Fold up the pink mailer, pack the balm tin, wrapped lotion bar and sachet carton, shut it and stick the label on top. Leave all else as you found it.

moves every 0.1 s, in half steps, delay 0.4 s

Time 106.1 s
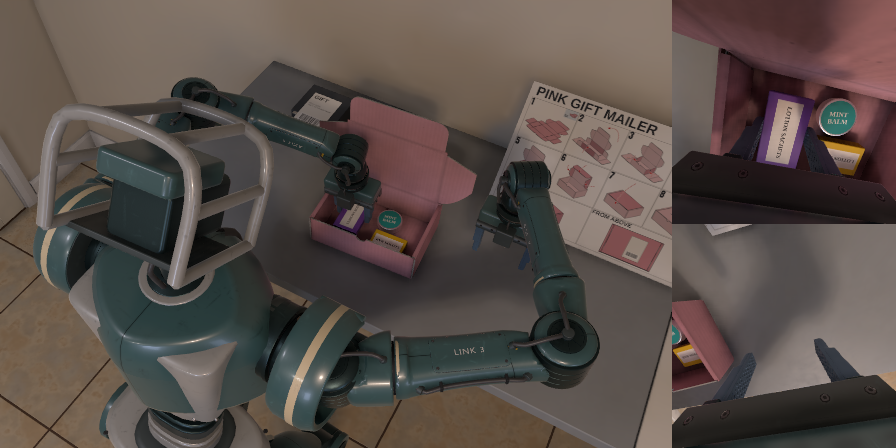C553 R579746418500600500586500449082e575693343 L511773462507599512589500454055e436696466

hold
hold
hold
R500494512499516502460 L500456500
R501488522496530502460 L500414500
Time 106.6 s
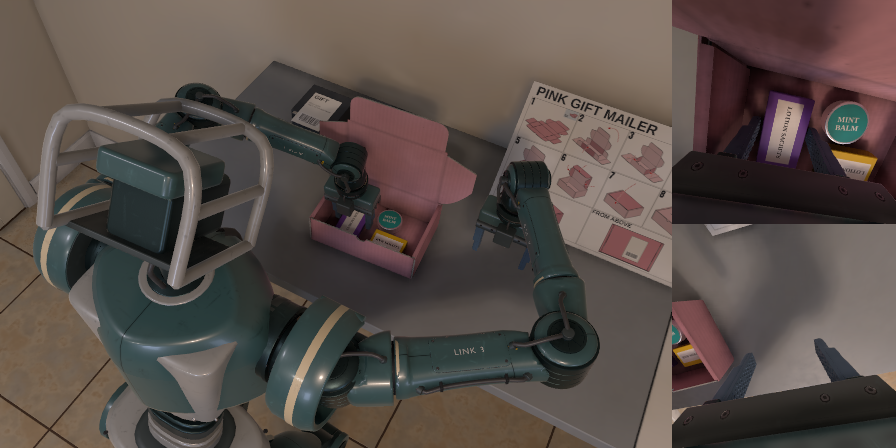C553 R579746417500600500586500449082e575693343 L511775462507599512589500454063e436697466

R500486528496538502460 L500390500
R500486528496538502460 L497400501499498502467
R501486526495538504468 L486424503498486503500
R501486526495538504500 L472454504495472504500
R500486528498538503500 L455478508493464503500
R498486527498538503500 L447490510492464502500
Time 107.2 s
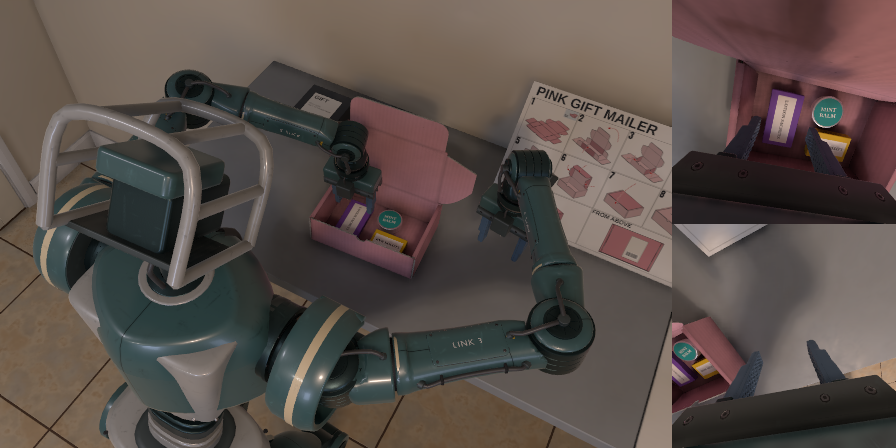C553 R579744423498600498572500430054e575691350 L511755462507599512589500455060e434687466

R499486525498538503500 L442498512492464502500
R501486526497538505500 L442500512492464502500e449490516
R500486528499538506500 L442500512492464502500
R500486528500538504500 L443498513490464501500
R501488526500538504500 L444494515491464499500
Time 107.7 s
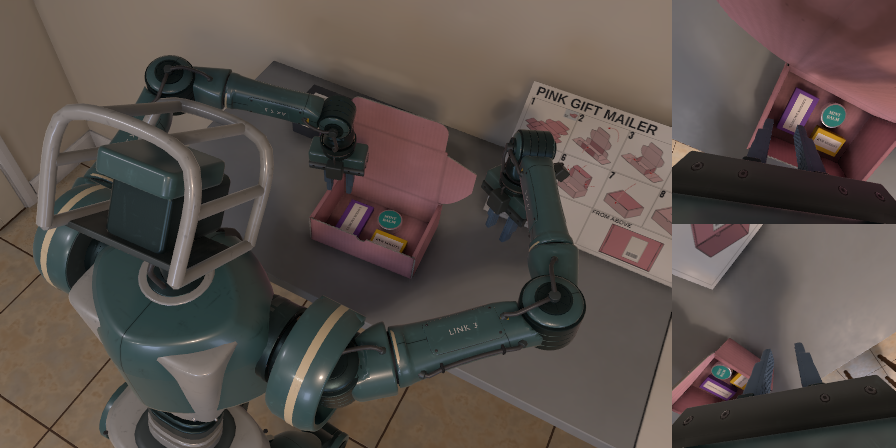C553 R579740429493600496544500410031e573690358 L500749464502600508598500482030e425683469

R501488526500536504500 L445490518491464499500
R501486526500536504500 L448484520493464500500
R500486528500538504500 L449482523493464500500
R501486526500538504500e490488520 L452478525492464498500
R501488526501538505500 L455476529492464498500
